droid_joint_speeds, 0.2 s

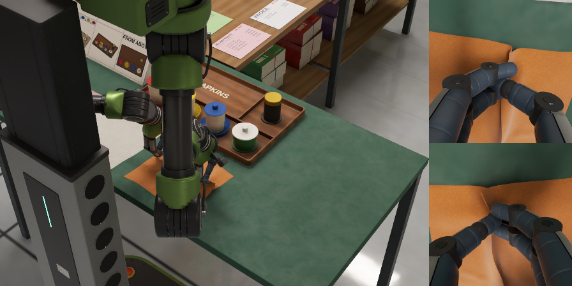R joints -37 -39 124 -28 -56 -132, 253 -142 820, -2 0 -100, -100 1 2, 0, tips 0 -8 145, 12 -1 146, -12 -2 145. L joints -58 -26 117 -35 -71 -117, 259 39 817, -1 0 -100, 100 -2 -1, 0, tips 0 -8 139, 12 8 142, -12 9 141. Torso joints 685. Base. Camera -771 -979 2168, 58 45 -67, 61 -79 -1

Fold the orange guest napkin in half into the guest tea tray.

[-0.03, -0.01, 0.09, 0.01, -0.08, -0.01, 1.00, 0.000, 0.000, 0.000, 0.000, 0.000, 0.000, 0.000, 0.000, 0.000, 0.01, -0.01, 0.11, 0.02, -0.07, -0.06, 1.00, 0.000, 0.154, 0.106, 0.000, -0.139, 0.078, 0.000, -0.145, 0.086, 0.000, 0.000, 0.000, 0.00]
